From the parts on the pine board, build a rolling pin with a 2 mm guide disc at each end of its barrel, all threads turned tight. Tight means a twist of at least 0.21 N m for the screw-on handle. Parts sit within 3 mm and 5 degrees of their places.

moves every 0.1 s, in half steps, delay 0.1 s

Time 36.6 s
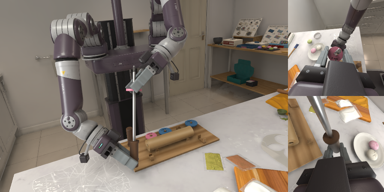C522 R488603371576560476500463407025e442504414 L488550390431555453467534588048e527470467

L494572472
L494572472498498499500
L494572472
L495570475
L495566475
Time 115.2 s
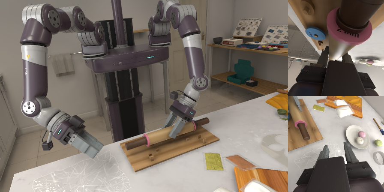C522 R461589373577560476500463407049e423492418 L518607415442578476538499407044e544502462

L501520503
L502510504
hold
hold
hold
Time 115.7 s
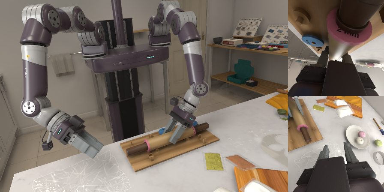C522 R461589373577560476500463407049e423492418 L518612415442578476538499407044e544507462

L501498503499500502510
hold
hold
hold
L501496503
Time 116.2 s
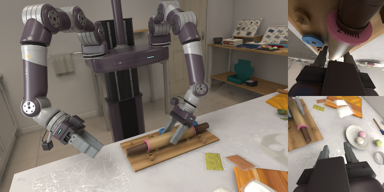C522 R461589373577560476500463407049e423492418 L518612415441577475538499407054e544507462

L504480505
L513456509
L527434513
L538418519
L547412523
